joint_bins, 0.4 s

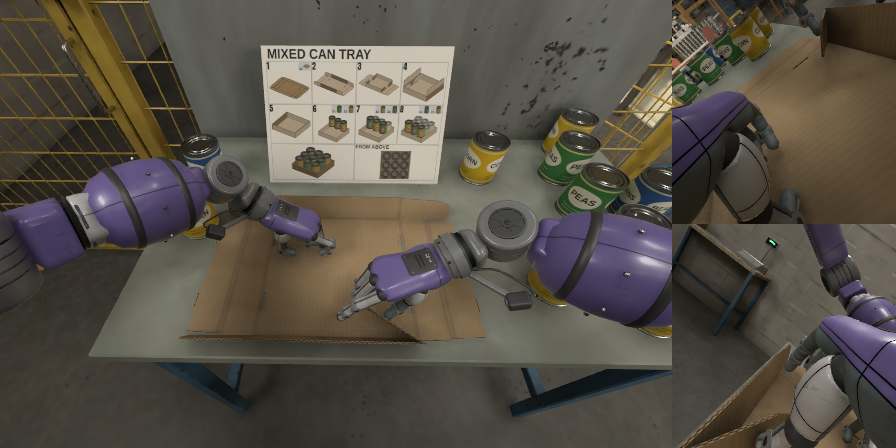R joints 70 56 -74 112 125 -49 -79, 327 -46 923, -11 44 -89, -22 86 45, 48, tips 15 4 124, 15 91 126, 6 43 74, -10 40 66. L joints 83 38 -84 79 116 -53 -75, 478 60 854, -1 -16 -99, 11 98 -16, 29, tips 16 -16 107, 16 -78 107, 6 -43 74, -10 -40 66. Torso joints 468. Base. Head 1 50. Camera 144 1 1352, 64 1 -77, 1 -100 0

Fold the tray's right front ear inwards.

128 131 133 122 134 120 122 127 128 128 128 128 128 128 128 128 128 128 128 128 128 128 128 128 128 128 128 82 128 128 128 128 128 128 128 128 128 128 128 128 128 128 128 128 128 128
